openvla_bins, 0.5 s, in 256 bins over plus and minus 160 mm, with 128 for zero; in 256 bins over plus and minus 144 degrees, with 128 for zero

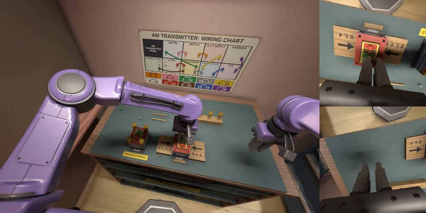R 367 154 483, 1 67 75, -98 -13 13, 17. L 102 140 586, -1 67 74, -98 -15 12, 11. Base. Head 5 48. Camera 663, 0 -67 -74

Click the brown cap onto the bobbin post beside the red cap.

128 128 128 128 128 128 46 129 133 133 128 128 128 1 128 128 128 128 128
